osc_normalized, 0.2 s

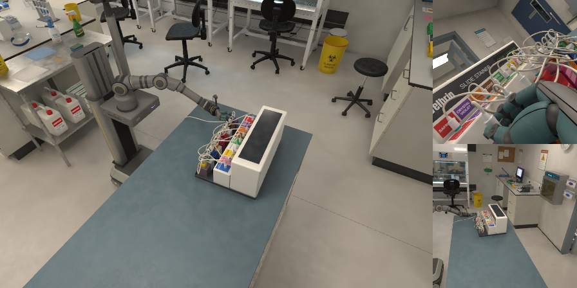R 762 163 964, 96 29 2, 29 -96 7, 6, tips 20 30 104, 21 50 106, 7 49 106. Base. Camera 1287 -908 1977, -35 59 -72, 86 50 -1

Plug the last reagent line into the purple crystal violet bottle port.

[0.002, 0.002, 0.050, 0.000, 0.000, 0.000, 1.00, 0.013, 0.005, 0.004, 0.000, 0.000, 0.000, 0.000, 0.000, 0.000, 0.000, 0.000, 0.000]
